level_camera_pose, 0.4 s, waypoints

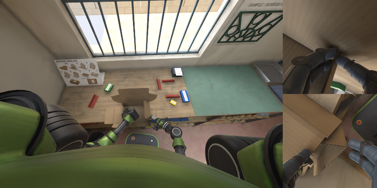R 90 835 167, -48 84 24, 48 49 -73, 65, tips 0 -42 146, 12 39 146, -12 40 147. L -146 925 305, -11 79 61, -83 27 -50, 0, tips 0 18 143, 12 4 143, -12 3 145. Base. Camera 949, 0 88 47, 100 0 0
R522709292452584524548549427065t500500500i500500500m500500500 L463731326489579561417527450000t500500500i500500500m500500500 B500500500

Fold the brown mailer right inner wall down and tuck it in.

R520714289442572539542567439061t500504500 L463735326490579560417527450000t500490497i500507498m500509495
